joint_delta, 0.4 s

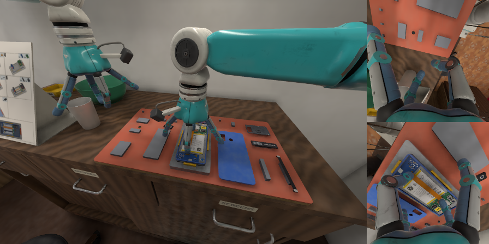R joints 67 4 -69 71 63 -89 76, 410 54 49, -1 0 -100, 100 1 -1, 76, tips 0 -45 123, 75 0 122, 0 45 123, -84 0 118. L joints 59 68 -63 117 -97 86 -58, 398 287 142, -1 0 -100, -49 -87 1, 22, tips 0 17 123, 96 0 109, 0 -18 123, -92 0 112. Torso joints 609. Base. Camera 161 19 292, 78 18 -60, 22 -98 0

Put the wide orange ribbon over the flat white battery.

R490494493484492513491475t500508499m500489499r499500500 L500499500496500500498499t500500500i499500500r496500496
